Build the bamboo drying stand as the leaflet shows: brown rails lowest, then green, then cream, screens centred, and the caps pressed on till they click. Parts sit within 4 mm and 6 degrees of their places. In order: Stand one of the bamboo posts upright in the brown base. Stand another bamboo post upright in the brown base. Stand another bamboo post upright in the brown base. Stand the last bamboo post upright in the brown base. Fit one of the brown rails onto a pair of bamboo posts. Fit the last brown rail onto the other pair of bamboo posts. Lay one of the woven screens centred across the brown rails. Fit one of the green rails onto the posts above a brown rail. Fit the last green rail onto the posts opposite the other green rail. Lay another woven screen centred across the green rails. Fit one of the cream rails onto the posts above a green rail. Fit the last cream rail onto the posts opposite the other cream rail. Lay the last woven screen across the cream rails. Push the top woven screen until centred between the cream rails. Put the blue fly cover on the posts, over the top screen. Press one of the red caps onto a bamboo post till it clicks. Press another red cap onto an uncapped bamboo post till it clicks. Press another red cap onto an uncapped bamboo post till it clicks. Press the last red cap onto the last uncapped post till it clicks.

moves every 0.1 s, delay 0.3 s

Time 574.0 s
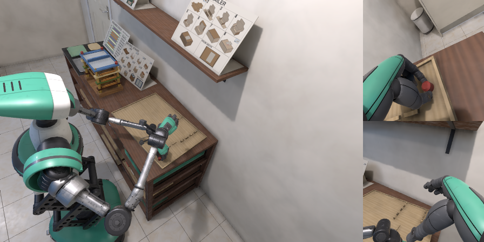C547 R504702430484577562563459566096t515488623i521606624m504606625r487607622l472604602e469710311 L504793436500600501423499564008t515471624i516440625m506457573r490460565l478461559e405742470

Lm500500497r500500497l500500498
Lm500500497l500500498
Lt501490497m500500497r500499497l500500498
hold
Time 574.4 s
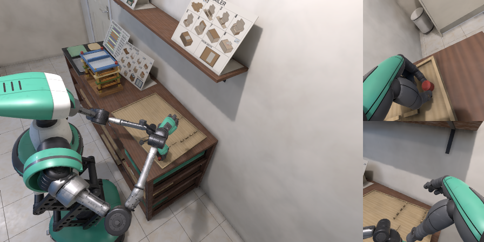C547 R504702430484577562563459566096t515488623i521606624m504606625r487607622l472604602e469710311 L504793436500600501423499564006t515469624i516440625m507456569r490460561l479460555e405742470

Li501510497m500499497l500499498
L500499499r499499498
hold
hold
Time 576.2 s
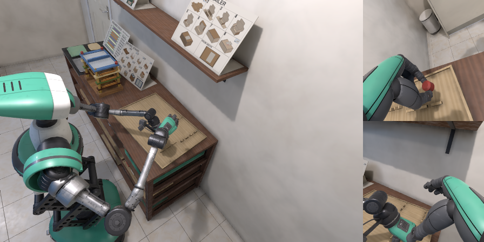C547 R504702430484577562563459566096t515488623i521606624m504606625r487607622l472604602e469710311 L503762443500600500419500558007t516470624i516441625m507455563r490457556l478458551e406736479

L497451527500491501500t502479493
L496455532500490501500t501483495i503519493
L495459538500488500500t501489497i502512496m500499499
L494466544500486500500t500491498i501509497
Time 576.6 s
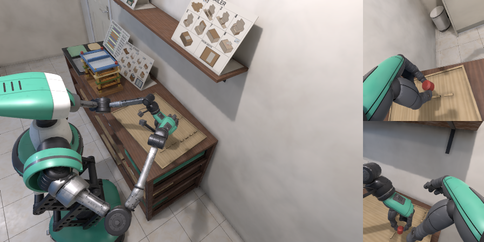C547 R504702430484577562563459566096t515488623i521606624m504606625r487607622l472604602e469710311 L502743452500600499413500550006t516469624i516441625m507455563r490457556l478458551e408729485

L494474548500484501500
L494482551500483501500
L494489546500485500500t501490497
L495495536500488500500
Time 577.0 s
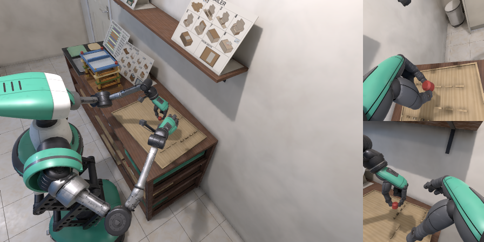C547 R504702430484577562563459566096t515488623i521606624m504606625r487607622l472604602e469710311 L499724468500600499406501533007t516470624i516441625m507455562r490457556l478458551e407722491

L497499522500493500500
L499500510
hold
hold
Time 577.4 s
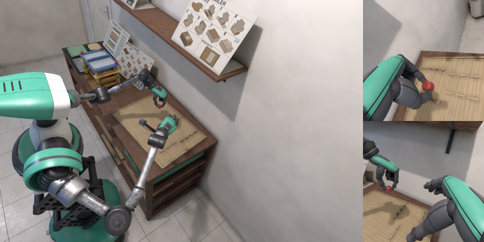C547 R504702430484577562563459566096t515488623i521606624m504606625r487607622l472604602e469710311 L496719486500600498401500512008t516470624i516440625m507454562r490457556l478458551e404719496

hold
B500502504
B499508516
L499500501500499500500 B499517533
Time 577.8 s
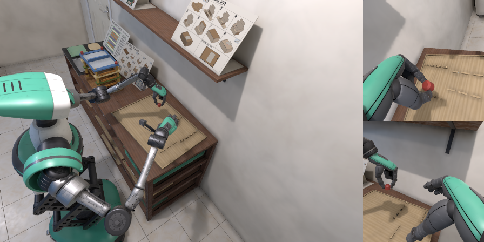C547 R504702430484577562563459566096t515488623i521606624m504606625r487607622l472604602e469710311 L496719489500600498400500510008t516470624i516440625m507454562r490457556l478458551e403719497

L498500504 B498525549
L497501506499500500500 B497531561
B495534568
B495535570
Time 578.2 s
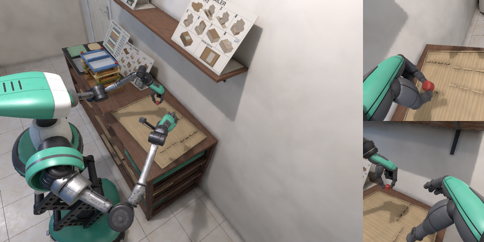C547 R501702437481576562560459569096t515488623i521606624m504606625r487607622l472604602e471710318 L491718496500600499400500505008t516470624i516440625m507454562r490457556l478458551e396719501

B496533566
B497529558
L501499498 B498522545
B499514528
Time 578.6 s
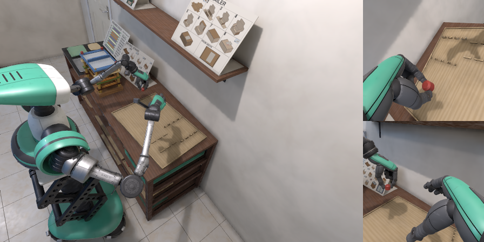C547 R482702472470577557546460579096t515488623i521606624m504606625r487607622l472604602e475710348 L461719528500600498401500487008t516470624i516440625m507454562r490457556l478458551e369719514

B500507513
B502507515
B504514529
B506523546
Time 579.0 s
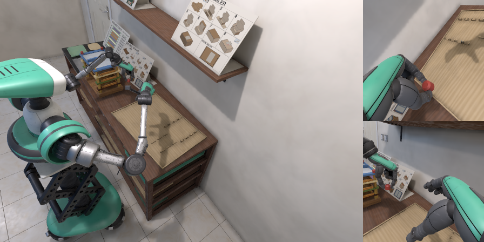C547 R465702494464577552535460584096t515488623i521606624m504606625r487607622l472604602e475710370 L437719547501600497404500474008t516470624i516440625m507454562r490457556l478458551e348719520

B508529558
B509533567
B509535570
B508533567
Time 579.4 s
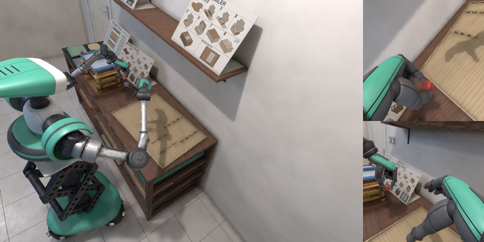C547 R458702504459576550529459586096t515488623i521606624m504606625r487607622l472604602e475710384 L425718555500600499406500466008t516470624i516440625m507454562r490457556l478458551e336719523

B507528559
B506522547
B504514530
hold
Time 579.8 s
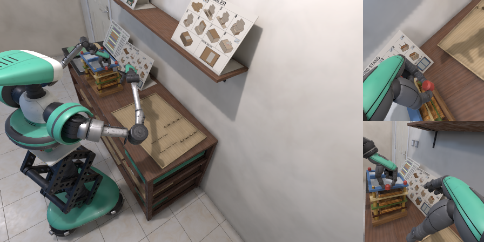C547 R428702535451577540511460591096t515488623i521606624m504606625r487607622l472604602e471710419 L387719578501600498414500449008t516470624i516440625m507454562r490457556l478458551e308719529

hold
hold
hold
hold
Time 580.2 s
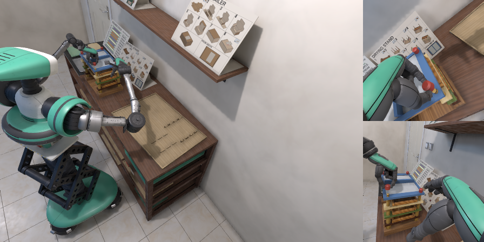C547 R412702547447577536503460591096t515488623i521606624m504606625r487607622l472604602e466710434 L367719586502600498419500441008t516470624i516440625m507454562r490457556l478458551e294719529

hold
hold
hold
L499506501502499499500
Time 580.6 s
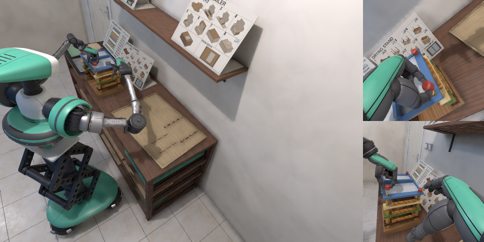C547 R414702546447577536503459591096t515488623i521606624m504606625r487607622l472604602e466710434 L369719585501600498419500441008t516470624i516440625m507454562r490457556l478458551e294719529

L496512504504499499500
L495517504504499499500
L496515503
L498510501
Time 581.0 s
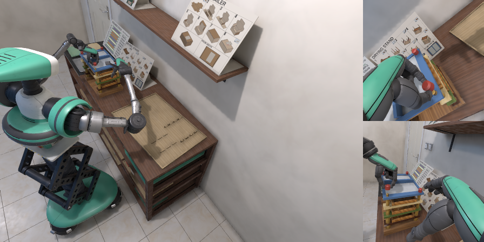C547 R414702546447577536503459591096t515488623i521606624m504606625r487607622l472604602e466710434 L369719585502600499419501441008t516470624i516440625m507454562r490457556l478458551e293719529

hold
hold
hold
hold
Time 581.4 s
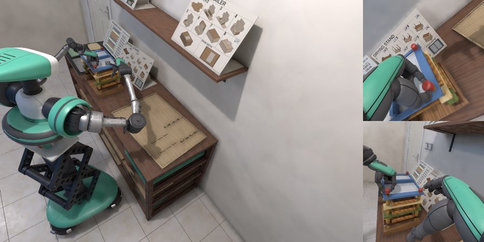C547 R414702546447577536503459591096t515488623i521606624m504606625r487607622l472604602e466710434 L367725587502600503420504440008t516470624i516440625m507454562r490457556l478458551e290723526

hold
hold
L499500500
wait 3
L500502500501500500500
L500504501
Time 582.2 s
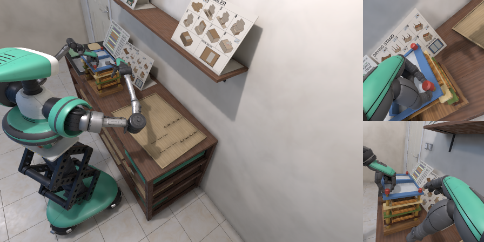C547 R414702546447577536503459591096t515488623i521606624m504606625r487607622l472604602e466710434 L367726587502600503420504440008t516470624i516440625m507454562r490457556l478458551e290723526

L500505501
L500505500
hold
L499501500
hold
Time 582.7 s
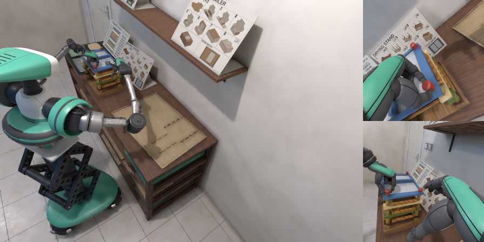C547 R414702546447577536503459591096t515488623i521606624m504606625r487607622l472604602e466710434 L367727587502600504420504440008t516470624i516440625m507454562r490457556l478458551e290724526

hold
L500503500t500490497i502510497m500500501
L500506500
L500507499
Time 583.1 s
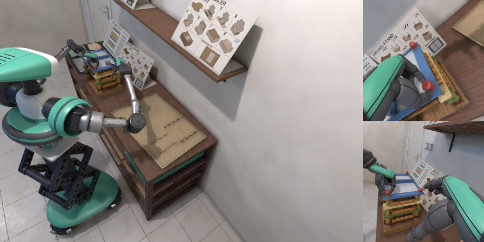C547 R414702546447577536503459591096t515488623i521606624m504606625r487607622l472604602e466710434 L367728587502600504420504440008t516470624i516440625m507454562r490457556l478458551e289724526

L500506499
L500505500t500489497i501511496
Lt501487497i502513496
L500501500t501485496i502516495
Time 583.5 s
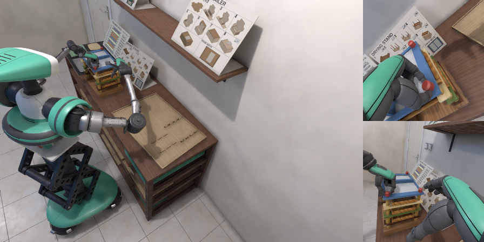C547 R414702546447577536503459591096t515488623i521606624m504606625r487607622l472604602e466710434 L367730587502600504420504440007t515469624i516440626m507454563r490457556l478458551e289725525

L500499500t502483495i503518494
L500497500t502481494i503520492
L500496500t503479493i504522491
Lt502485495i503515494
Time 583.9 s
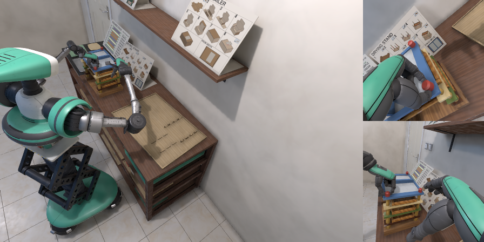C547 R414702546447577536503459591096t515488623i521606624m504606625r487607622l472604602e466710434 L367730587502600504420504440006t515469624i516440626m507454563r490457556l478458551e289725525

L500496499500500499500t502483494i503517493
L500497499t502481493i503519492
Lt503479492i504521491
hold
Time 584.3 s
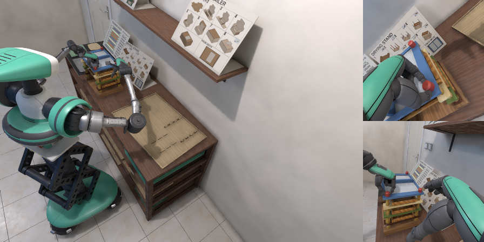C547 R414702546447577536503459591096t515488623i521606624m504606625r487607622l472604602e466710434 L367729587502600503420504440006t515469624i516441625m507454563r490457556l478458551e289725525

L500500500
L500501499t502484495i498518493
L500501499t502495499i495505498
Lt502501500i496499500
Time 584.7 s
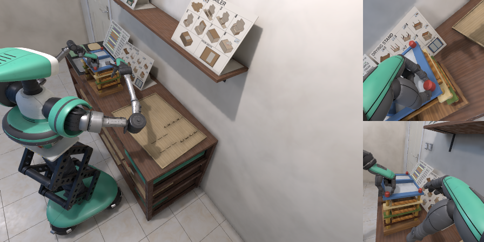C547 R414702546447577536503459591096t515488623i521606624m504606625r487607622l472604602e466710434 L367729587503600503420504440006t515468624i522441626m507454563r490457556l478458551e289725525

Lt503502500i499498500
Lt503502500i500498500
Lt502502500i500498500
Lt502506500i500493500m500501502r500501501l500501501
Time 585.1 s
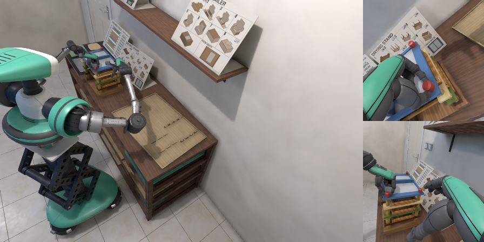C547 R414702546447577536503459591096t515488623i521606624m504606625r487607622l472604602e466710434 L367730587503600504420505440008t512470624i520439626m507454563r490457556l478458551e289725525

Lt501510501i498491500m500501505r500501502
Lt501507501i497492500m500500506r500502506l501502505
Lt500502500i497496499m500500506r500501504l501501503
L499498500i497499499m499500505r500502507l501502506
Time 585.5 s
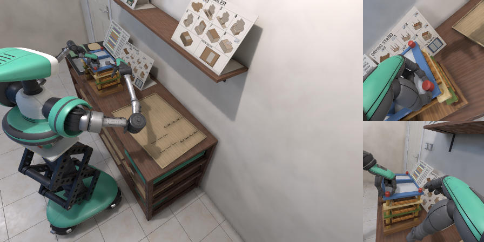C547 R414702546447577536503459591096t515488623i521606624m504606625r487607622l472604602e466710434 L367730587503600503420505440014t515474624i520435626m507455564r490457556l478458551e289725525

L499491500m499501504r500501505
L499481499m500501503l500501504
L493470495r500500502
L485462489
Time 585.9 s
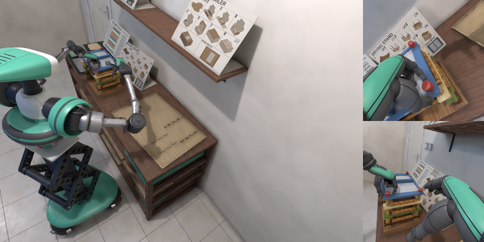C547 R414702546447577536503459591096t515488623i521606624m504606625r487607622l472604602e466710434 L367729587503600503420504440021t516478624i516429625m506456571r490460563l479461556e289725525

L475463482m500500501
L470470478500500501500
L472480481
L480487486
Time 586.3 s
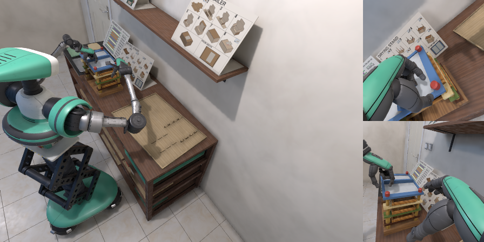C547 R414702546447577536503459591096t515488623i521606624m504606625r487607622l472604602e466710434 L363716584503600504420505440020t515478624i515429625m507456573r490460566l478461559e288721527

L490493492
hold
hold
hold
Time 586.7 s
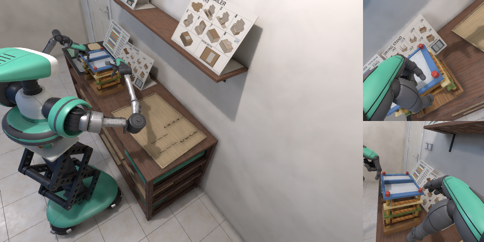C547 R414702546447577536503459591096t515488623i521606624m504606625r487607622l472604602e466710434 L353709577503600504420505440020t515478624i515429625m506457574r490460566l478461559e282719526

hold
hold
hold
hold
